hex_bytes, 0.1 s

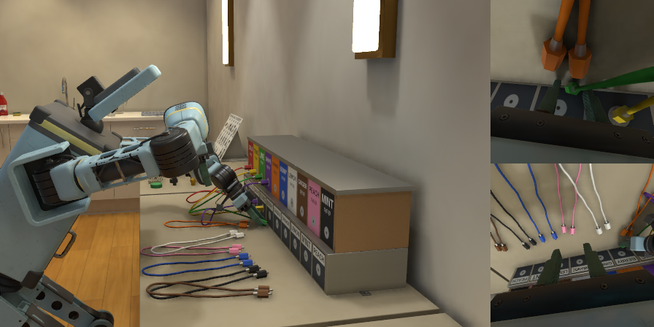R -119 327 1454, 26 96 6, -21 -1 98, 38. L 52 536 1715, 64 76 -8, 12 0 99, 38. Base. Camera 557, 0 19 98, 100 1 0

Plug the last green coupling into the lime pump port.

800800800800800800A6D800800800800800800A6B800800800
